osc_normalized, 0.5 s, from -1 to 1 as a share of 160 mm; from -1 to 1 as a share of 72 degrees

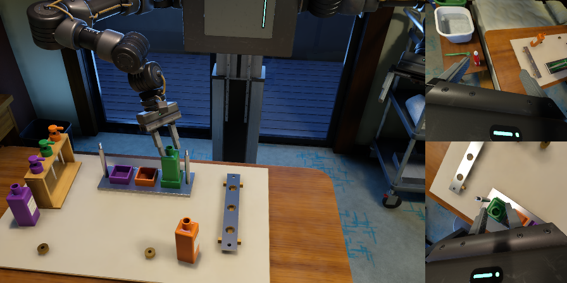R 480 -161 153, 29 31 -91, 72 -69 0, 40. L 480 428 346, 69 -34 -64, -42 -91 3, 110. Base. Camera 1289 56 820, -79 -9 -61, -12 99 1

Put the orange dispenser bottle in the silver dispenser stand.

[0.060, -0.004, 0.162, 0.000, 0.000, -0.051, 0.28, 0.000, 0.000, 0.000, 0.000, 0.000, 0.000, -1.00, 0.000, 0.000, 0.000]
